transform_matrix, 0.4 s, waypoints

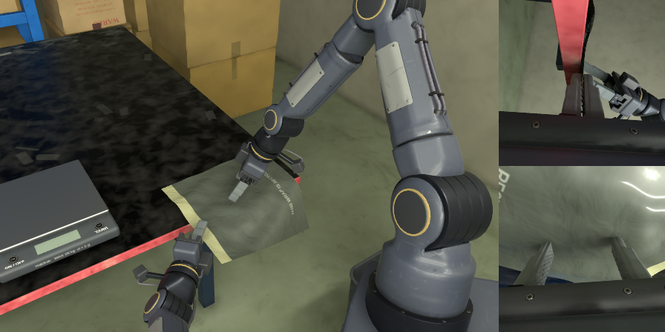R 427 -476 816, 44 0 -90, 1 100 0, 70. L 477 -333 803, 0 -100 0, 0 0 100, 2. Camera 259 333 1524, 14 -78 -62, -98 -19 3
right matrix: -0.899 0.008 0.438 0.427 0.007 1.000 -0.004 -0.476 -0.438 0.000 -0.899 0.816; gripper: 0.070
left matrix: 1.000 -0.001 -0.004 0.477 -0.004 0.000 -1.000 -0.333 0.001 1.000 0.000 0.803; gripper: 0.002

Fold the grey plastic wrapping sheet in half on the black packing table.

right matrix: -0.892 -0.005 0.452 0.426 -0.016 1.000 -0.020 -0.477 -0.452 -0.024 -0.892 0.820
left matrix: 1.000 -0.002 -0.002 0.477 -0.002 0.000 -1.000 -0.333 0.002 1.000 0.000 0.802; gripper: 0.000
